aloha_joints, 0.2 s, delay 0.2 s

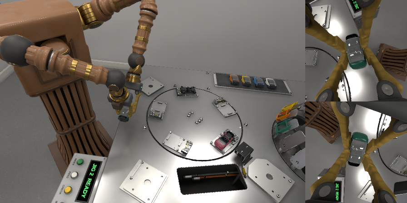R joints 108 -17 49 52 -33 -65 -77, 490 134 100, -13 17 -98, 81 59 0, 35. L joints 130 35 21 120 -121 -3 49, 470 160 87, 35 -49 -79, -81 -59 0, 41. Torso joints 420. Camera 1003 -131 726, -55 45 -70, 60 80 3
[2.270, 0.606, 0.374, 2.086, -2.115, -0.058, 0.857, 0.41, 1.877, -0.305, 0.863, 0.901, -0.578, -1.135, -1.349, 0.35, 0.420]

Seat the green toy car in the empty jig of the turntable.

[2.271, 0.611, 0.378, 2.087, -2.117, -0.058, 0.855, 0.20, 1.888, -0.302, 0.868, 0.901, -0.573, -1.144, -1.352, 0.29, 0.420]
